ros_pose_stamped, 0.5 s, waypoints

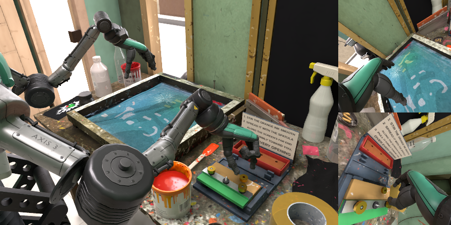R 566 -371 100, -13 -44 -89, 96 -26 -1, 20, tips 15 23 124, 15 71 125, 6 43 75, -10 40 66, -21 39 60. L 555 125 234, 0 0 -100, -100 0 0, 96, tips 15 12 123, 21 -106 124, 4 -106 125, -13 -107 122, -28 -104 102. Base. Camera 118 -705 597, 48 72 -51, 81 -58 -7
right_pose: {position: {x: 0.5655, y: -0.3713, z: 0.0996}, orientation: {x: 0.772, y: 0.590, z: -0.191, w: 0.138}}
right_gripper: {position: 0.0195}
right_thumb: {thumb_x: 0.0149, thumb_y: 0.0226, thumb_z: 0.1245}
right_index: {index_x: 0.0154, index_y: 0.0708, index_z: 0.1253}
right_middle: {middle_x: 0.0060, middle_y: 0.0435, middle_z: 0.0745}
right_ring: {ring_x: -0.0099, ring_y: 0.0404, ring_z: 0.0661}
right_little: {little_x: -0.0211, little_y: 0.0388, little_z: 0.0596}
left_pose: {position: {x: 0.5555, y: 0.1251, z: 0.2338}, orientation: {x: 0.707, y: -0.707, z: -0.001, w: 0.001}}
left_gripper: {position: 0.0960}
left_thumb: {thumb_x: 0.0150, thumb_y: 0.0120, thumb_z: 0.1231}
left_index: {index_x: 0.0211, index_y: -0.1057, index_z: 0.1242}
left_middle: {middle_x: 0.0040, middle_y: -0.1062, middle_z: 0.1253}
left_ring: {ring_x: -0.0126, ring_y: -0.1069, ring_z: 0.1215}
left_little: {little_x: -0.0281, little_y: -0.1044, little_z: 0.1022}
base: {forward: 0.0000, left: 0.0000, turn_left: 0.000}

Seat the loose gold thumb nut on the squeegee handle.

right_pose: {position: {x: 0.5656, y: -0.3695, z: 0.0999}, orientation: {x: 0.570, y: 0.817, z: -0.054, w: 0.067}}
right_gripper: {position: 0.0197}
right_thumb: {thumb_x: 0.0156, thumb_y: 0.0228, thumb_z: 0.1245}
right_index: {index_x: 0.0153, index_y: 0.0708, index_z: 0.1253}
right_middle: {middle_x: 0.0059, middle_y: 0.0435, middle_z: 0.0747}
right_ring: {ring_x: -0.0100, ring_y: 0.0402, ring_z: 0.0657}
right_little: {little_x: -0.0216, little_y: 0.0386, little_z: 0.0596}
left_pose: {position: {x: 0.5555, y: 0.1249, z: 0.2342}, orientation: {x: 0.707, y: -0.707, z: -0.001, w: 0.000}}
base: {forward: 0.0001, left: 0.0001, turn_left: 0.000}
